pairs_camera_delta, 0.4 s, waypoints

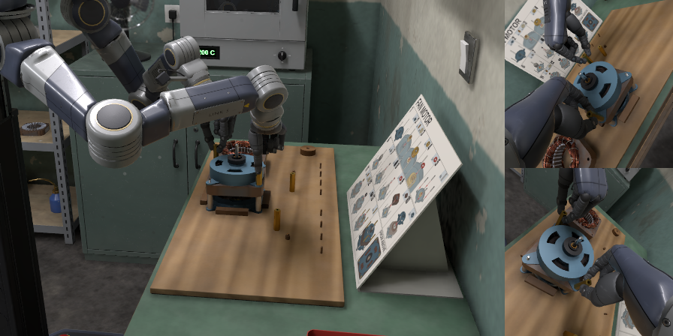R 15 -4 1329, -2 92 38, 8 -38 92, 0, tips 15 36 124, 16 58 125, 7 44 64, -10 41 57, -21 40 52. L -86 -51 1438, -2 92 39, -83 -24 51, 0, tips 14 -36 124, 17 -57 125, 7 -44 65, -9 -40 58, -21 -40 52. Base. Camera 643, 2 -92 -39

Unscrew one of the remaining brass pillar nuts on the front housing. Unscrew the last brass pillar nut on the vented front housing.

R: position x=+1 y=-1 z=+2 rotation rx=+1.2 ry=-36.1 rz=-15.4 grip=+1 thumb thumb_x=+0 thumb_y=+4 thumb_z=-1 index index_x=+1 index_y=-3 index_z=-1 middle middle_x=+0 middle_y=+1 middle_z=-1 ring ring_x=+0 ring_y=+0 ring_z=+0 little little_x=+0 little_y=+1 little_z=-1 | L: position x=+0 y=+0 z=-1 rotation rx=+0.9 ry=-36.0 rz=-15.7 grip=+1 thumb thumb_x=+1 thumb_y=-3 thumb_z=-1 index index_x=+0 index_y=+4 index_z=-1 middle middle_x=+0 middle_y=-1 middle_z=-1 ring ring_x=+0 ring_y=+0 ring_z=-1 little little_x=+0 little_y=-1 little_z=-1 | base forward=+0 left=+0 turn_left=+0.0
